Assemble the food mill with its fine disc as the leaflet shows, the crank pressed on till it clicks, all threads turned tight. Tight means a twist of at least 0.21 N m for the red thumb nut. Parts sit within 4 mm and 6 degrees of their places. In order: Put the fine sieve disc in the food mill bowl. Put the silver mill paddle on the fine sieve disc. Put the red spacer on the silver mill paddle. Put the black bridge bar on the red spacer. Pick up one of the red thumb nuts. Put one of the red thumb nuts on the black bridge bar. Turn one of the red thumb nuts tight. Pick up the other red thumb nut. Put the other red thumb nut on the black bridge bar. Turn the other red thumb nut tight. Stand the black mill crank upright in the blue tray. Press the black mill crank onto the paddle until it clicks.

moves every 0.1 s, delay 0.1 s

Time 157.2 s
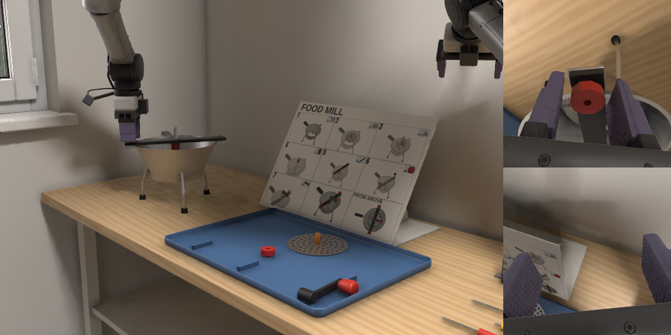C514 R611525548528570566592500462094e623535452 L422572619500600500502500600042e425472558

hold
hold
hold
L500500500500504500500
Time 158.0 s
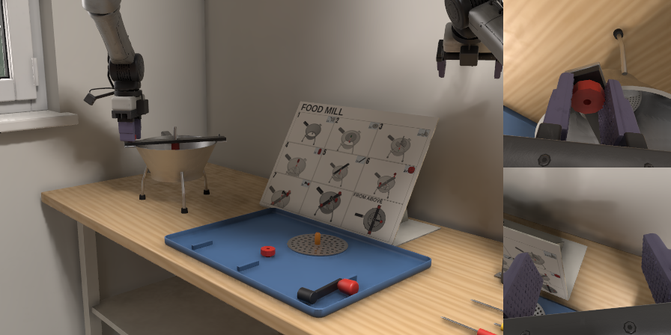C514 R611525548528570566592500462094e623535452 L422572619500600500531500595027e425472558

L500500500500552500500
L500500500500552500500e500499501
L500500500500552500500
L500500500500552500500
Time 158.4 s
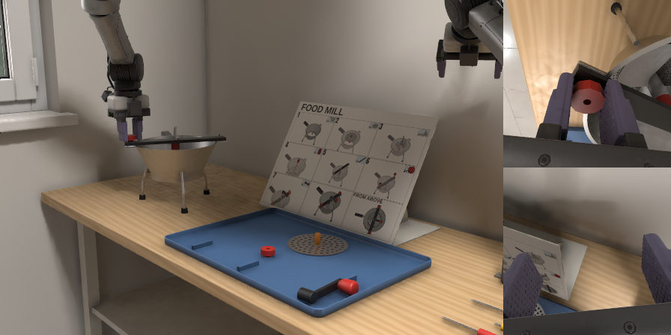C514 R611525548528570566592500462094e623535452 L422572619500600500588500547027e424472558

L500500500500552500500
L500500500500552500500
L501500500500552500500
L501501500500552500500e501500502
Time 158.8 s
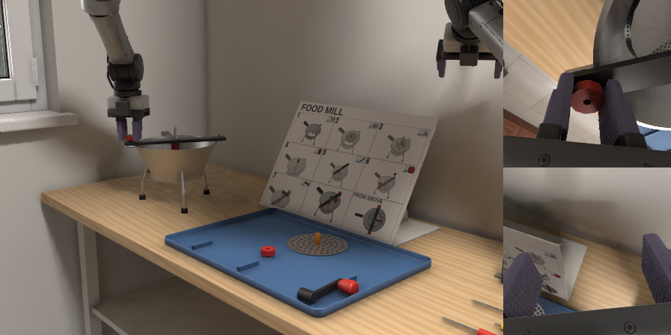C514 R611524548528570566592500462094e623535452 L422572619500600500596500473027e424473557

L501501500500552500500
L501501500500552500500
L501501500500552500500
L501501500500552500500
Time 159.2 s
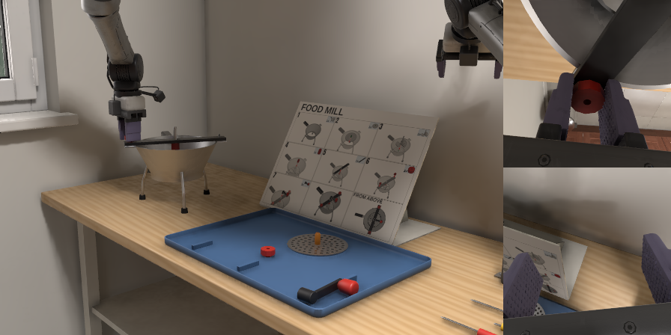C514 R611525548528570566592500462094e623535452 L422572619500600500551500414027e424473557

L501501500500552500500
L501501500500552500500
L501501500500552500500e501499502
L501501499500552500500
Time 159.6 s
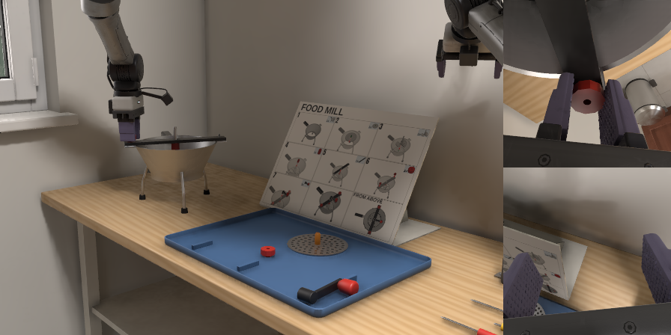C514 R611525548528570566592500462094e623535452 L422572619500600500478500402027e424474557

L501501499500552500500
L501501499500550500500
L501501499500541500500
L501501499500530500515
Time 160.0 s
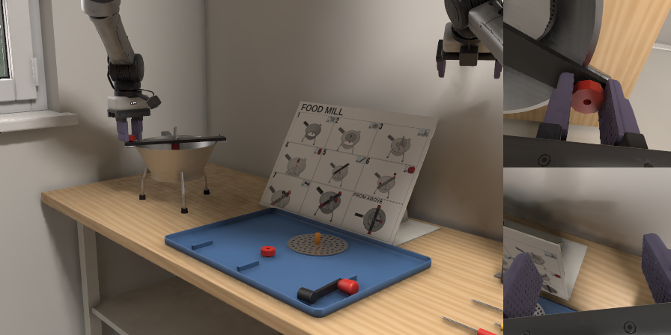C514 R611525548528570566592500462094e623535452 L422572619500600500417500444027e424474557

L501501499500516500500
L501501499500506500500
hold
hold
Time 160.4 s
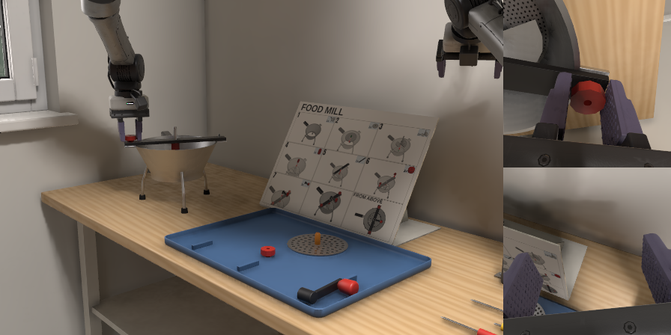C514 R611525548528570566592500462094e623535452 L422573619500600500405500470035e424474556

hold
hold
hold
L499499500500478500500
L499499500500457500500
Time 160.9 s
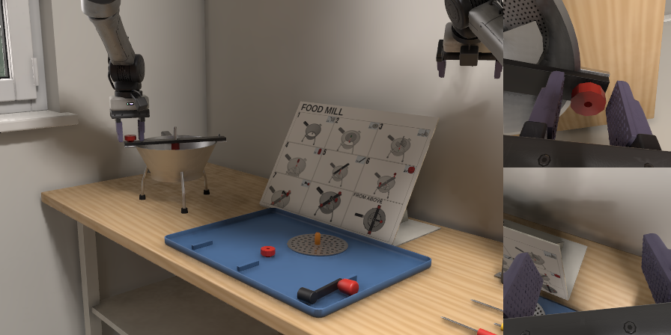C514 R611525548528570566592500462094e623535452 L422573619500600500405500470042e424474556

L500500500500449500500e501498502
L500500500500448500500
L500500501500448500500
L500500500500448500500
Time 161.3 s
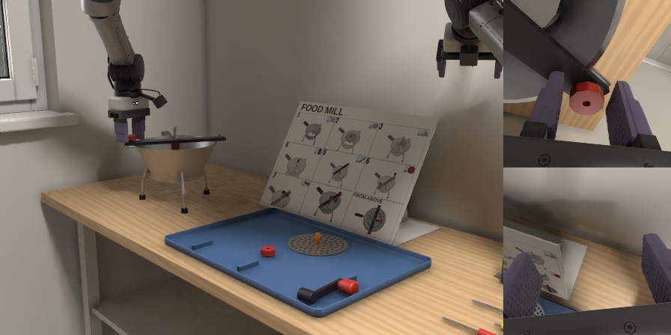C514 R611524548528570566592500462094e623535452 L422573619500600500445500416042e424474557

L501500500500448500500
L500500500500448500500e501497502
L500500500500448500500
L500499501500448500500
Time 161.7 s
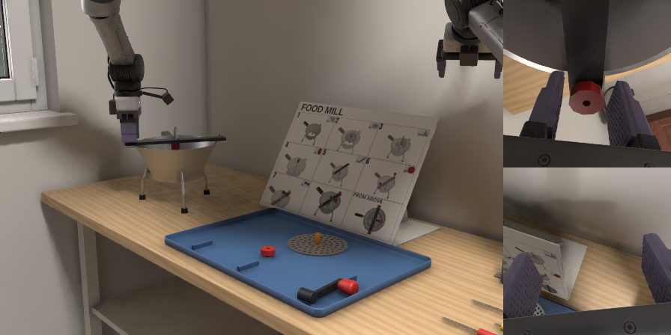C514 R611524548528570566592500462094e623535452 L422573619500600500519500402042e425474557

L500500500500448500500
L500500500500448500500
L500500500500449500500
L500500500500449500500e500497502
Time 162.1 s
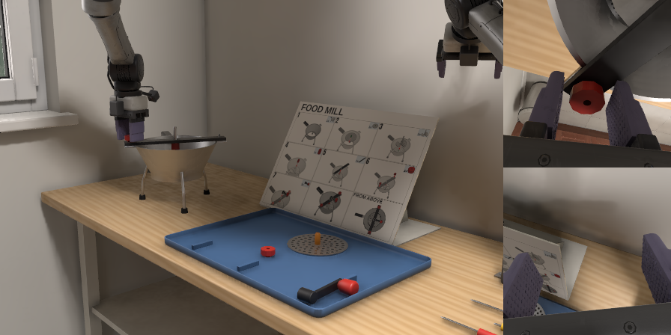C514 R611525548528570566592500462094e623535452 L422572619500600500582500442042e425473557

L500500500500448500500
L500499501500447500500
L499500500500448500500
L500500500500448500500
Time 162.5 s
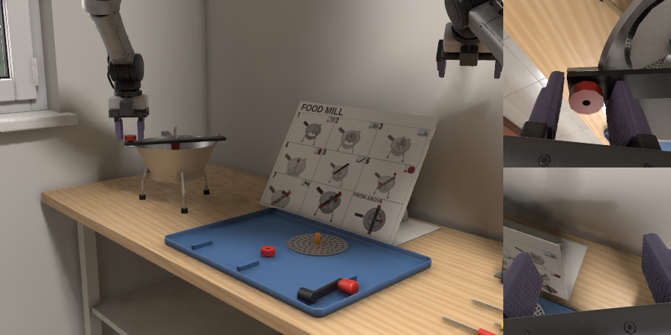C514 R611524548528570566592500462094e623535452 L422572620500600500599500515042e425473558

L500500500500448500500
L500500500500448500500e501497502
L500500500500448500500
L500499500501450500500
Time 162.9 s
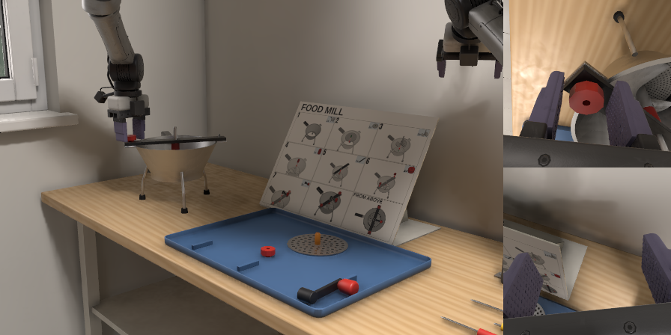C514 R611524548528570566592500462094e623535452 L422573619500600500561500579042e425472558

L500500500500459500500
L500500500500470500500
L501500500500483500500
hold
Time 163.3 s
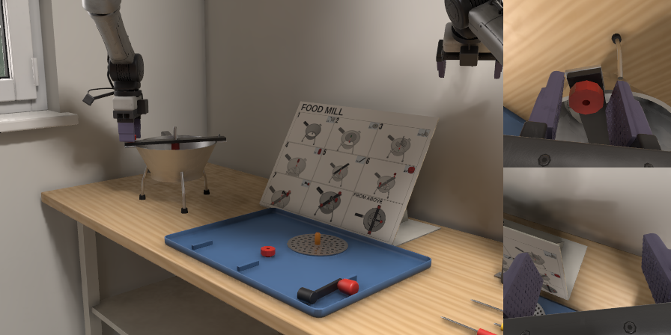C514 R611525548528570566592500462094e623535452 L422572620500600500506500600042e425472558

L499500500
L500500500500500500474
L500500500
hold
hold
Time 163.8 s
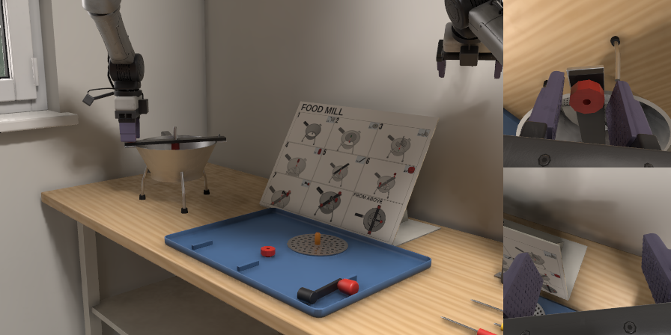C514 R611525548528570566592500462094e623535452 L422572619500600500500500600042e425472558

hold
hold
L500500501500504500500
L500500501500522500500
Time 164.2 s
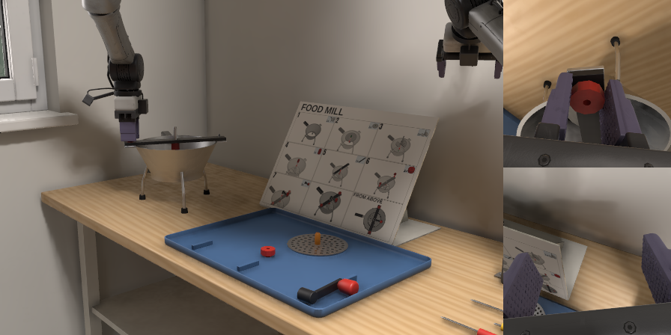C514 R611525548528570566592500462094e623535452 L422572619500600500500500600029e425472558

L500500500500542500500
L500500500500552500500e500499501
L500500500500554500500
L500500500500553499500
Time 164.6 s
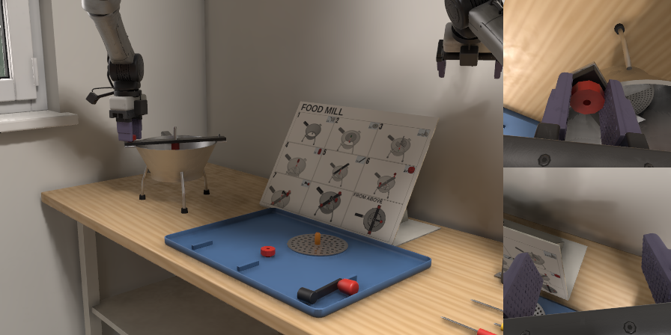C514 R611525548528570566592500462094e623535452 L422572619500600500549500587029e425472558

L500500500500553499500
L500500500500554500500
L500500500500554500500
L500500500500554500500
